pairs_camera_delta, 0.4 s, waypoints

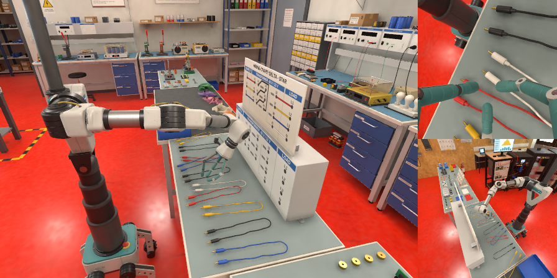R -12 188 1182, -55 78 31, 82 43 38, 27, tips 0 -20 199, 17 10 199, -17 10 199. Base. Camera 1619, -1 -88 -48

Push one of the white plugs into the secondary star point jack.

position x=-34 y=+53 z=+23 rotation rx=-0.3 ry=-1.7 rz=+3.2 grip=+1 thumb thumb_x=+0 thumb_y=+0 thumb_z=+0 index index_x=+0 index_y=+0 index_z=+0 middle middle_x=+0 middle_y=+0 middle_z=+0 | base forward=+0 left=+0 turn_left=+0.0
